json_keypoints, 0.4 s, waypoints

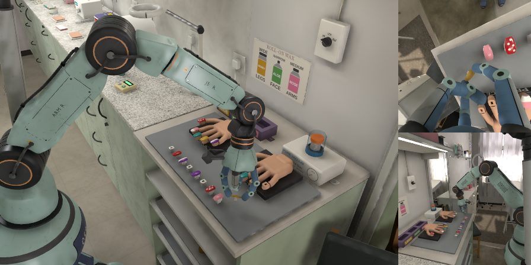R 499 -87 949, -12 -25 -96, 50 82 -28, 36, tips 0 28 102, 22 12 147, -22 13 147. Base. Camera 287 -707 1619, 15 80 -58, 98 -18 -1
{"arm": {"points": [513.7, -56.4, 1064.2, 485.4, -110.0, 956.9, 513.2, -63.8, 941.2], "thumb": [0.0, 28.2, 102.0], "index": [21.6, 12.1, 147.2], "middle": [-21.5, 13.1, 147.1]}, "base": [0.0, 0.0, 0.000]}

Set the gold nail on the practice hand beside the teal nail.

{"arm": {"points": [494.9, -53.7, 1068.2, 467.1, -72.5, 951.2, 501.4, -50.7, 946.7], "thumb": [0.0, 28.3, 101.9], "index": [14.6, 11.6, 145.1], "middle": [-14.8, 11.7, 145.0]}, "base": [-0.1, 0.0, 0.000]}
